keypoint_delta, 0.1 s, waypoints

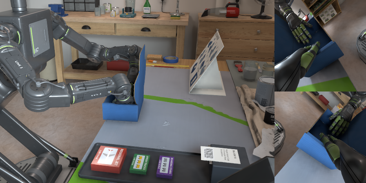R -64 582 1112, 0 100 0, 11 0 99, 30, tips 58 103 74, 27 143 97, 4 153 102, -17 142 102, -40 121 88. L -32 582 1362, 0 100 0, 13 0 99, 28, tips 56 -104 74, 26 -140 101, 5 -154 102, -18 -144 98, -40 -123 85. Base. Camera 1324, 0 38 92, 100 0 0

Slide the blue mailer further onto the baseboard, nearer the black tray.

R501505496500500502501500501t495500501i499500500m500500500r500503496l499502497 L501503501500499505499500496t498500501i501497497r500500500l500501501 B521488503
